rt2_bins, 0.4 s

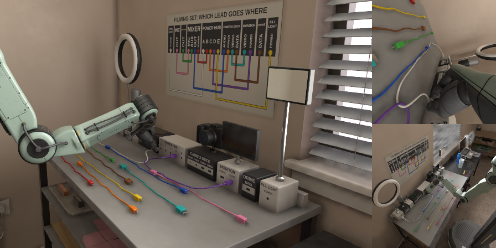R 656 163 845, 54 17 -82, -16 98 10, 0, tips 19 43 149, 21 70 151, 8 54 77, -14 52 68. Base. Camera 209 -1006 1217, 44 87 -22, 89 -45 3

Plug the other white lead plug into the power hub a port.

0 131 129 128 128 128 138 255 128 128 128 128 128 128 128 128 128 128 128 128 128 128 128
